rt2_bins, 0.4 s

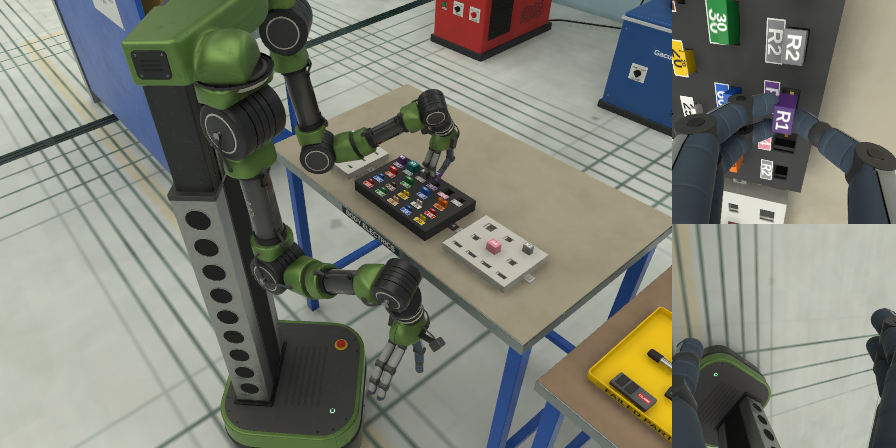R 379 -445 77, -14 -44 -89, -57 -70 44, 126, tips 0 -75 146, 12 74 147, -12 74 147. L 468 254 76, -12 -11 -99, 71 68 -16, 8, tips 0 13 143, 12 -12 146, -12 -12 146. Base. Camera 394 -1098 1080, -13 74 -66, 99 11 -7

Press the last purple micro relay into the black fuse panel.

0 128 128 128 128 128 128 0 128 128 128 128 128 128 128 128 128 129 127 125 130 127 130 255 128 133 134 128 124 132 128 124 132 128 128 128
